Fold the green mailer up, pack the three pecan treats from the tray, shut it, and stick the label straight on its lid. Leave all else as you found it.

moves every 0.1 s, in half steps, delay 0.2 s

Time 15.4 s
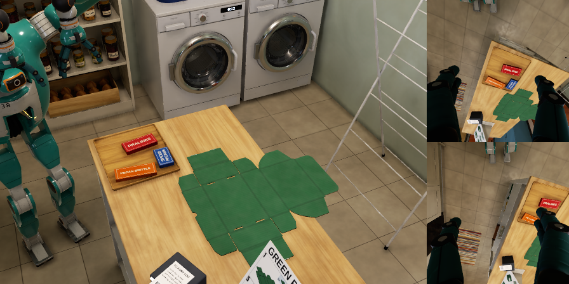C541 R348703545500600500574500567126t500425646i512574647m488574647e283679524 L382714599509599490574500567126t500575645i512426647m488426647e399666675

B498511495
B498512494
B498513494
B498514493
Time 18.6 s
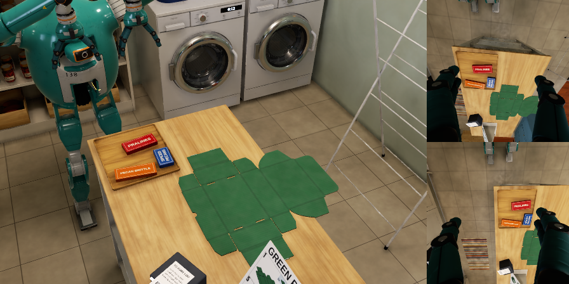C541 R384703591500600500590500544126t500425646i512574647m488574647e315679588 L432714633506599488590500544126t500575645i512426647m488426647e467666701

B494539482
B494539481
B494540481
B494540481
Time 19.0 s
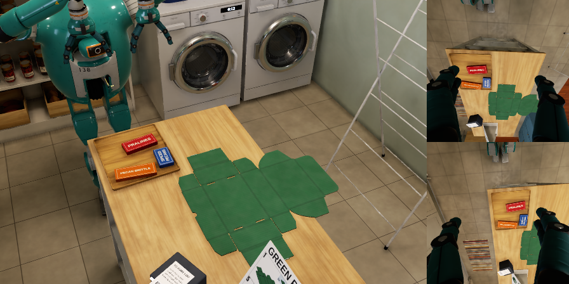C541 R392703598500600500592500539126t500425646i512574647m488574647e323679600 L442714638505599488592500538126t500575645i512426647m488426647e482666704

B493541481
B493541481
B494540481
B494541481
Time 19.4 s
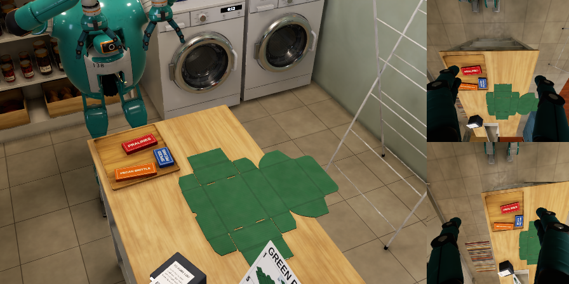C541 R402703607500600499595500532126t500425646i512574647m488574647e335679614 L455714643505599487595500532126t500575645i512426647m488426647e501666707

B494541481
B494541480
B493541480
B493542481
